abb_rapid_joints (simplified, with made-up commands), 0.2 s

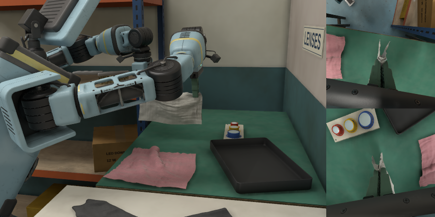R joints 134 29 -76 67 88 -107 -89, 642 -231 985, 8 0 -100, -79 -61 -6, 3. L joints 144 -4 -88 68 104 -98 20, 520 -77 985, 6 2 -100, 80 60 6, 3. Torso joints 293. Base. Camera -191 -1139 1245, 58 78 -25, 80 -60 -2
T_ROB_R: MoveAbsJ [133.8,28.9,-76.3,66.6,87.6,-106.7,-89.4], v10, fine, tool0;
T_ROB_R: g_MoveTo 2.5;
T_ROB_L: MoveAbsJ [144.2,-3.7,-88.0,68.0,104.4,-98.0,19.8], v10, fine, tool0;
T_ROB_L: g_MoveTo 3.3;
Set_torso [293.2];
Set_base [0.0,0.0,0.0];

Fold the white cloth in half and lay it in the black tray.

T_ROB_R: MoveAbsJ [134.2,28.6,-76.1,66.1,87.6,-107.1,-89.5], v30, fine, tool0;
T_ROB_R: g_MoveTo 4.9;
T_ROB_L: MoveAbsJ [144.4,-3.9,-87.8,67.5,104.4,-98.4,19.4], v20, fine, tool0;
T_ROB_L: g_MoveTo 4.6;
Set_base [0.1,0.0,0.0];
